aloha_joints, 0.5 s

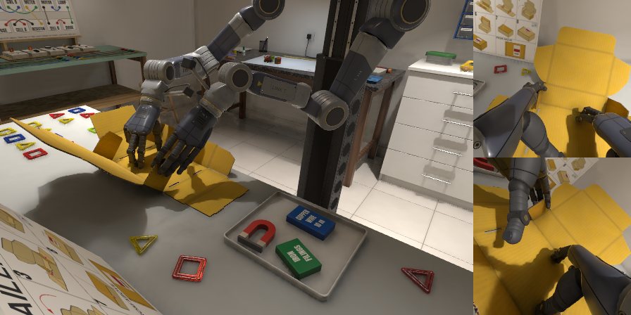R joints 46 48 -74 75 48 -54 -5, 588 -186 815, 2 0 -100, 90 44 2, 92, tips 14 -9 123, 23 99 126, 6 96 124, -10 41 65, -21 40 59. L joints -37 32 11 75 -14 -64 74, 590 -79 876, 20 -62 -76, -84 -50 19, 96, tips 15 37 106, 24 -129 108, 3 -135 106, -12 -131 105, -30 -124 84. Torso joints 580. Base. Camera 961 498 1209, -65 -60 -47, -69 72 3
[-0.647, 0.565, 0.194, 1.318, -0.240, -1.115, 1.297, 1.00, 0.015, 0.037, 0.106, 0.024, -0.129, 0.108, 0.003, -0.135, 0.106, -0.012, -0.131, 0.105, -0.030, -0.124, 0.084, 0.797, 0.836, -1.286, 1.314, 0.838, -0.939, -0.079, 0.95, 0.014, -0.009, 0.123, 0.023, 0.099, 0.126, 0.006, 0.096, 0.124, -0.010, 0.041, 0.065, -0.021, 0.040, 0.059, 0.580, 0.000, 0.000, 0.000]

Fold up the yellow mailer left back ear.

[-0.640, 0.518, 0.191, 1.363, -0.170, -1.124, 1.219, 1.00, 0.015, 0.037, 0.106, 0.012, -0.128, 0.107, 0.006, -0.119, 0.113, -0.012, -0.131, 0.105, -0.030, -0.125, 0.083, 0.809, 0.804, -1.300, 1.285, 0.838, -0.900, -0.110, 0.80, 0.015, -0.004, 0.124, 0.023, 0.099, 0.126, 0.006, 0.097, 0.125, -0.010, 0.041, 0.064, -0.021, 0.040, 0.059, 0.579, 0.000, 0.000, 0.000]
